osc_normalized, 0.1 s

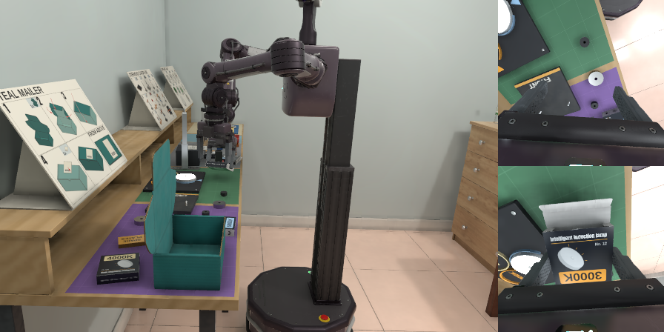R 395 90 69, 10 39 -91, -97 26 1, 88. L 402 322 162, 0 -1 -100, -87 50 0, 102. Base. Camera 311 1614 504, -2 -96 -28, -100 1 3

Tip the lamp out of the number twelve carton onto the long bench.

[-0.007, -0.029, -0.007, 0.128, -0.037, 0.003, -0.53, 0.000, 0.000, 0.000, 0.000, 0.000, 0.000, -0.86, 0.000, 0.000, 0.000]
